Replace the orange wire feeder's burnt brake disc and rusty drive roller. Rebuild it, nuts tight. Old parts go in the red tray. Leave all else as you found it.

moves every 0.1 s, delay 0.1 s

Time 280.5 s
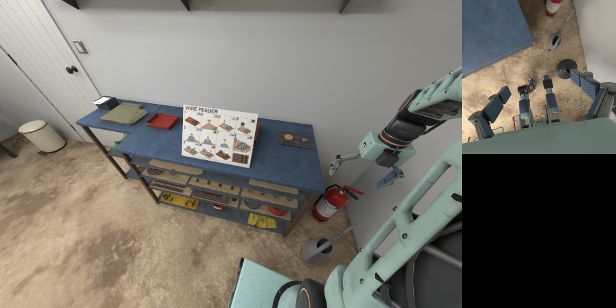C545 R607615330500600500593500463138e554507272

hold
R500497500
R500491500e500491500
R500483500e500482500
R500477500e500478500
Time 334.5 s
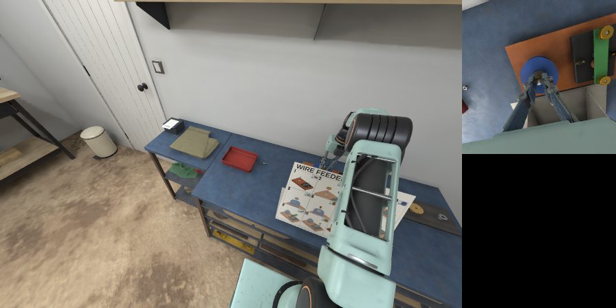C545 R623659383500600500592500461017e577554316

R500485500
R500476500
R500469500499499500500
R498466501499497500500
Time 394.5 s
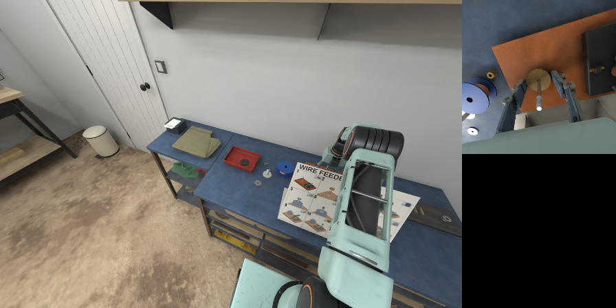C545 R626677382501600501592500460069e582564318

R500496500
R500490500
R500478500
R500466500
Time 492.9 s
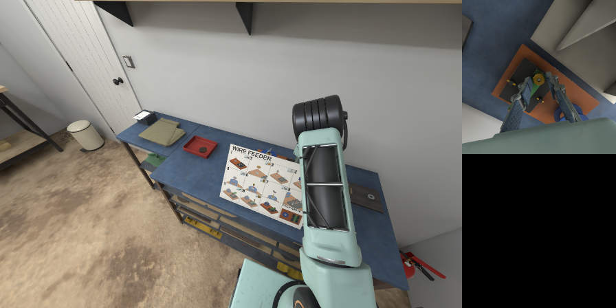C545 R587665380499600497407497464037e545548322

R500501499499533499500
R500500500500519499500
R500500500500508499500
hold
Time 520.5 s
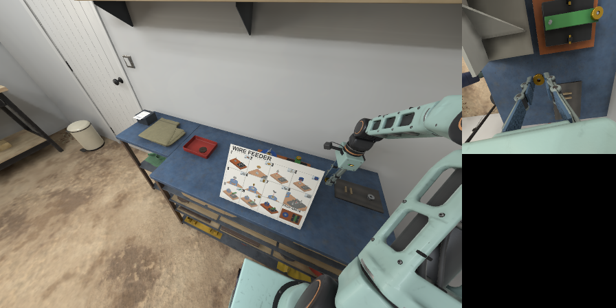C545 R615648351499600502547499589026e586526284

R532508467501547501500
R525518474501537501500
R517528481500526500500
R509534491499514500500
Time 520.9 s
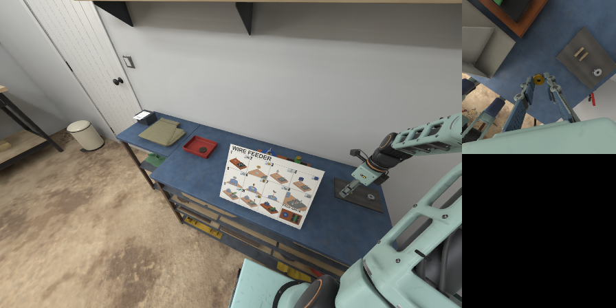C545 R626652339498600504588500548026e588525282

R503534498
R501534500
R500535500
R500534500
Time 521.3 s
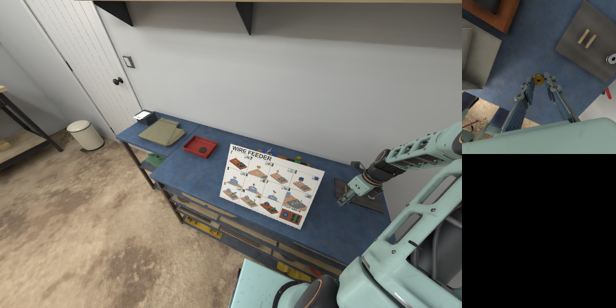C545 R628667336498600503593501537026e593533287

R500532500
R500527500
R499521500
R500513500
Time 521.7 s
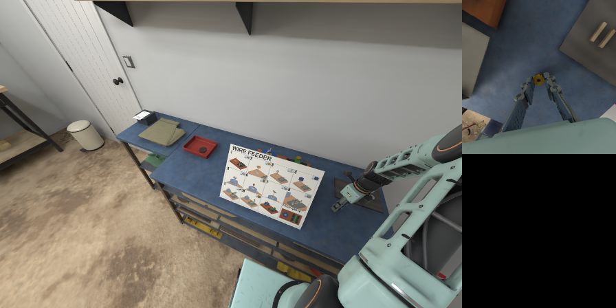C545 R628683336499600503593500537026e598543292

R500508500
hold
hold
R500501500501500500516
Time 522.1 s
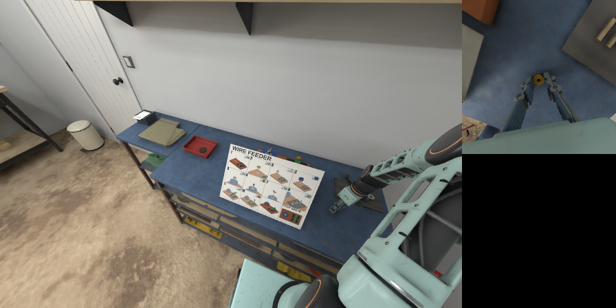C545 R628685336499600503593500537026e599544293

hold
hold
hold
R499499500
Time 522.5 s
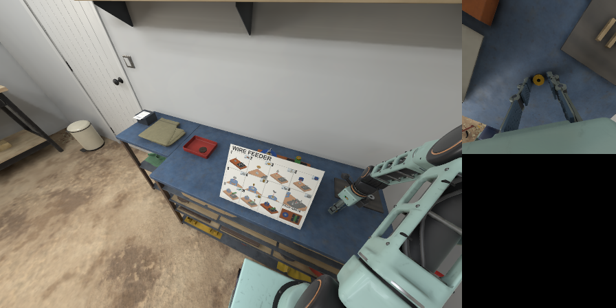C545 R628685336499600504593500537042e599544292

R499493500
R500485500
R500472500
R500461500
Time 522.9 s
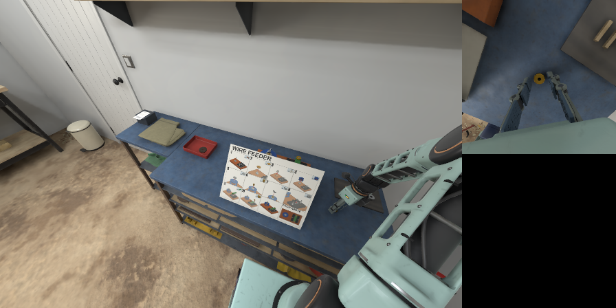C545 R628681336499600504593500537042e597539290

R500454500
R500453501499502500500
R497456508499513501500
R493460518499525502500
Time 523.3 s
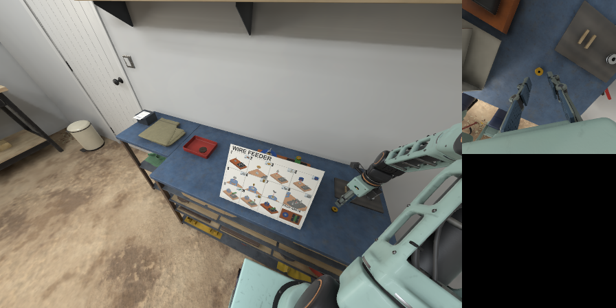C545 R628664337499600504593499536042e591530285

R488474526499537502500
R486485532499546502500
R486492534499549502500
R486493535499549501500
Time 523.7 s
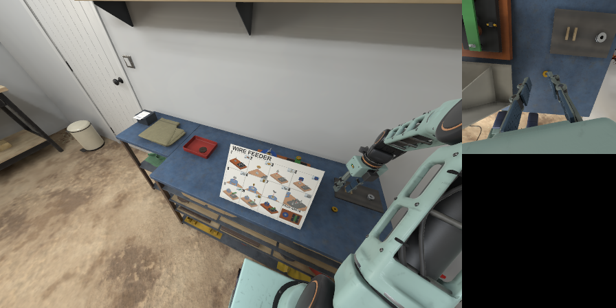C545 R623650349499600503597502475042e580528293

R485493535499550501500
R485494534499550501500
R486494533500549501500
R486493534500550501500
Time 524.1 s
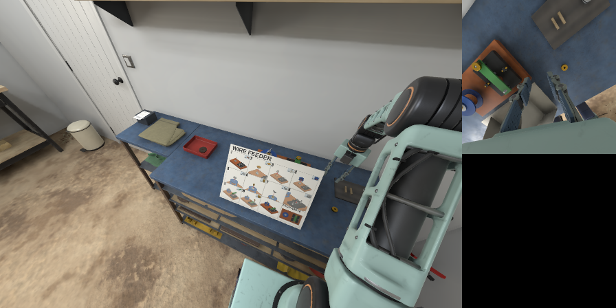C545 R617647364499600502553502415042e571532304

R486493534500550501500
R486494534500550501500
R486494533500550501500
R485493534499550501500
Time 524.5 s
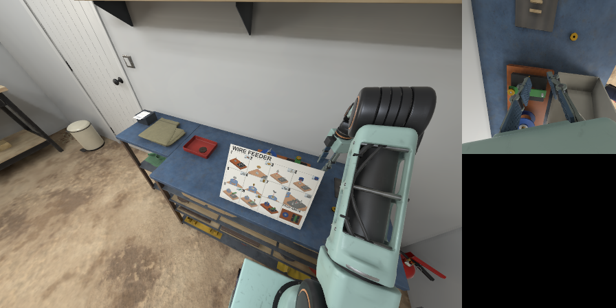C545 R611644379499600501480501402042e563540314

R485493535499551500500
R486494533500549500500
R486493533501550500500
R487495533500549500500
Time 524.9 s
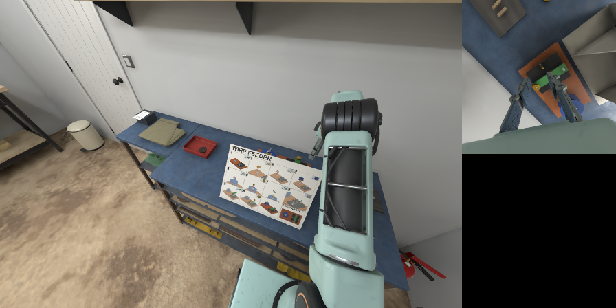C545 R604641394500600500417500444042e559552322

R487505531500545500500
R489517526500539500500
R494527516501525500500
R499532506501510500500
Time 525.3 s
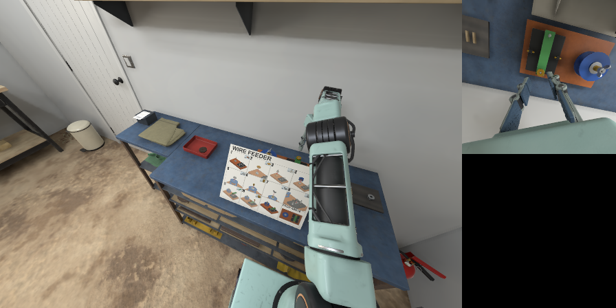C545 R599643405500600499400500499042e560566327

R500529502
R501524501
R501516500
R500509499
